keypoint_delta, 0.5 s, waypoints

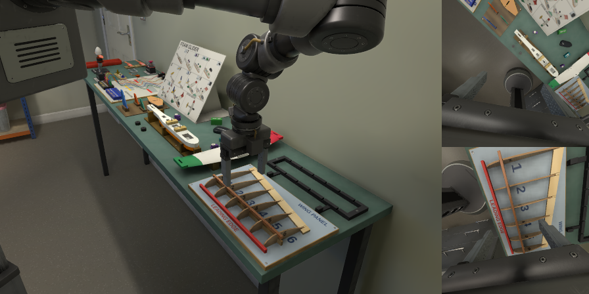R 58 428 674, 1 100 1, 85 -1 52, 91. L -342 95 1203, 0 100 0, 88 0 -47, 110. Base. Camera 548, 0 46 89, 100 0 0

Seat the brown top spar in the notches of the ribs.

R500487501485500489516501508 L500500500 B500500500
